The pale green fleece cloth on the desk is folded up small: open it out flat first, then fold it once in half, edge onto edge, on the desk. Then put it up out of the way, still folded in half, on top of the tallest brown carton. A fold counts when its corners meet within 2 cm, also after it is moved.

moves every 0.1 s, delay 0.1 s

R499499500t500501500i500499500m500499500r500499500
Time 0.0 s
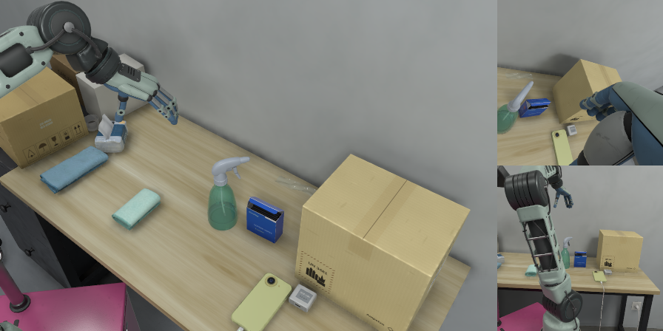C544 R457635425500600499599500513080t513490603i518589604m503590605r489590602l476588586e366615342

R497509503500492500500t500509501i500491501m500491500r500491500l500493504
R493523508501481500500t500511501i500487501m500488500r500488500l500491504
R490533511502474500500t500515501i500486501m500488500r500488500l501491504
R490535511502471499500t500513500i500488500m500488500r500488500l501491503
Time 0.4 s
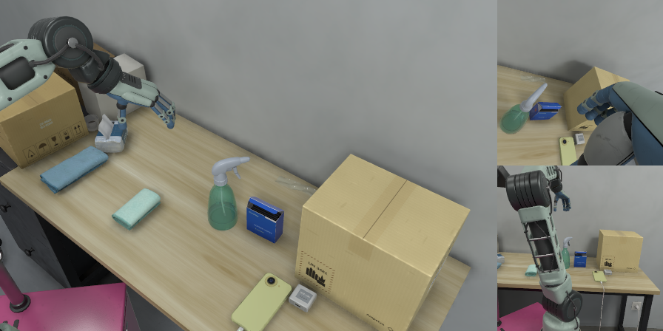C544 R455641428500600500595500531068t513499604i518578605m503580605r489580602l476580589e366615339

R490535511502471499500t500505500i500498500m500499500r500494500l500495502
R490534511502471500500t501519498i500491499m500494499r500494500l500494501
R491535512502471500500t500502500i500500499m500498500
R491535512502472500500t501516498i500491499m500494499l500497500
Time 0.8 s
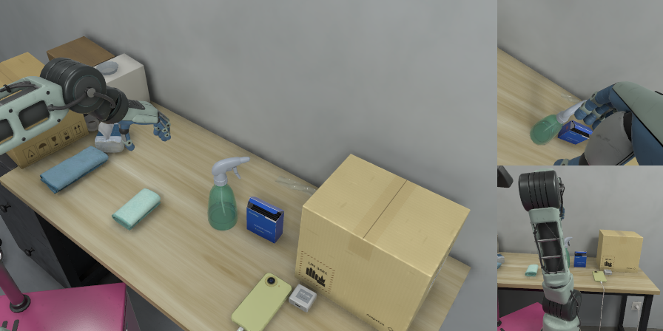C544 R451657433500600503573498569044t513514604i518569605m503573605r490571602l477573592e370615329

R490535512502471499500t500494500i500501500m500497500
R490535512502471499500
R491535512502471500500t499491501
R491535512501471500500
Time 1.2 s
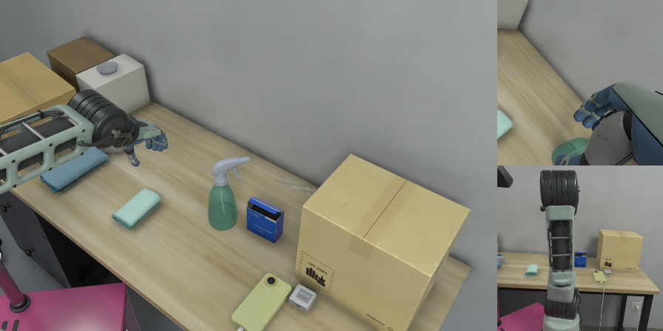C544 R447672438499600505538496592043t513512604i518568605m503569605r490570602l477571592e382612323

R490535512502471500500
R490535511502471499500
R491535512502471499500
R491535512502471499500
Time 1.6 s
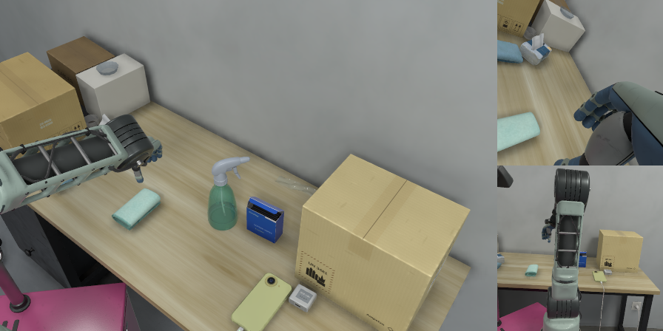C544 R443688443496600506495493600046t512509605i518568605m503569605r490570602l477571592e397610328

R490535512502470499500
R490534512502471500500
R490535512501471500500
R491536512501471499500
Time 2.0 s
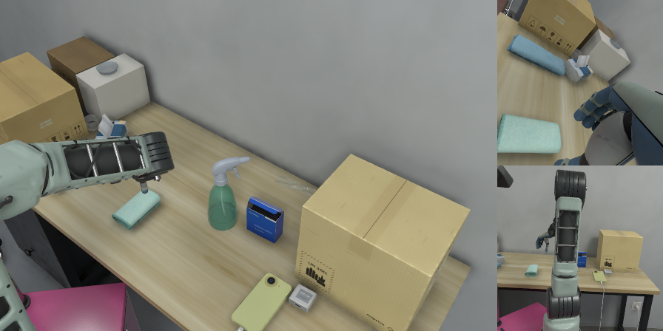C544 R439703448493600507454491588046t512509605i518568605m503569605r490570602l477571592e407609343

R491535512502471499500
R491534512502471500500
R493525509501479500500
R496511504501490500500
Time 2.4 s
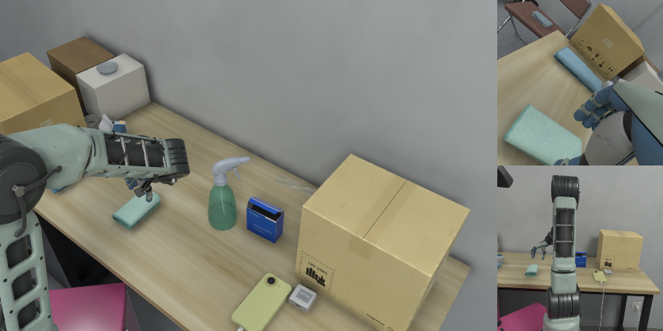C544 R435718454491599506422489561046t512509605i518568605m503569605r490570602l477571592e416612364

hold
hold
hold
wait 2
R499499499
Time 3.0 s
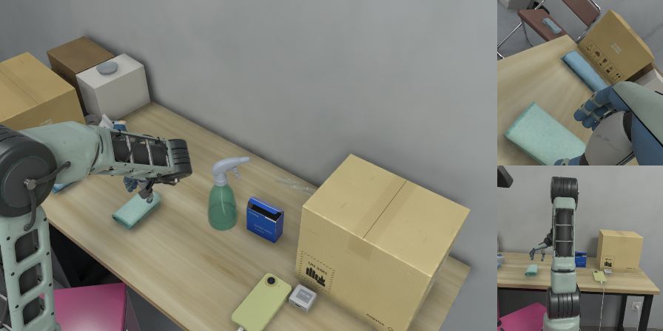C544 R435720454491599506419489557046t512509605i518568605m503569605r490570602l477571592e418613368

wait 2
R498501501
R494511504
R490522507
R488526509
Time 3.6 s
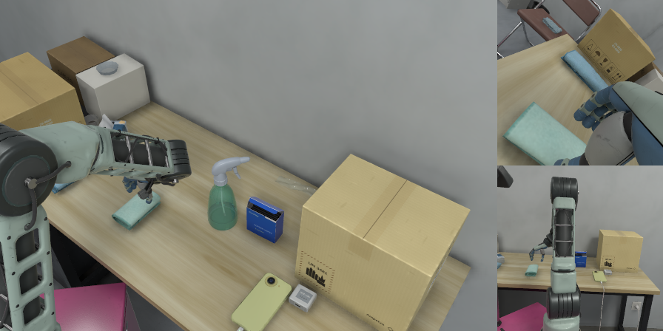C544 R434722455491599506419489557046t512509605i518568605m503569605r490570602l477571592e419614369

R489525509
R493516506500499499500
hold
R499499500500500500500
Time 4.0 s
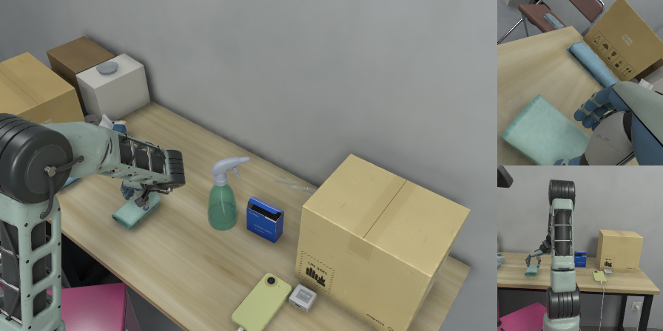C544 R430732458491599506418489557046t512509605i518568605m503569605r490570602l477571592e421616376

hold
R499501499t500505500i500496501m500496501r500496500l500496500
R500511499i500495501r500495500l500495500
R500519499t500505500i500495500m500495500r500495500l500495500
